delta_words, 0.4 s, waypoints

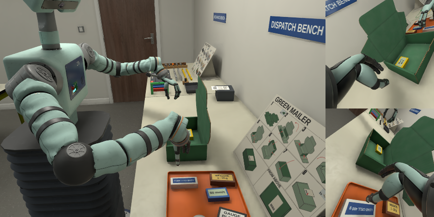R 45 493 666, -1 100 0, 41 1 91, 64, tips 13 1 105, 17 77 105, 3 78 105. L 27 423 1082, 1 97 -26, -92 11 38, 25, tips 13 -20 104, 17 -58 106, 3 -58 105. Base. Camera 585, -2 41 91, 100 5 0

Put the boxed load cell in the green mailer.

R right 2 down 25 near 52 tipaway 1 ccw 23 open 1t500500500i500500500m500500500 L right 1 tipaway 0 close 1t500500500i500499499m500499500 B500500500
